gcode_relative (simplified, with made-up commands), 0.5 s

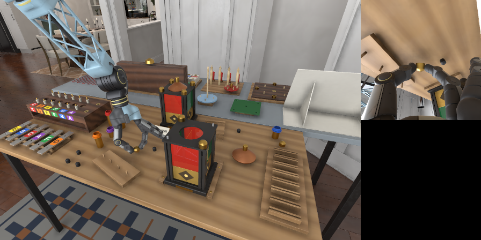R 635 -6 45, -14 -24 -96, 65 -75 9, 18, tips 0 -23 175, 30 119 162, 0 18 178, -30 115 165. Base. Camera 99 -362 541, 81 25 -53, 27 -96 -4

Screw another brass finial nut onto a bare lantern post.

G91 G1 X2.6 Y1.6 Z-5.5 A-15.6 B15.5 C-4.0 S3.3
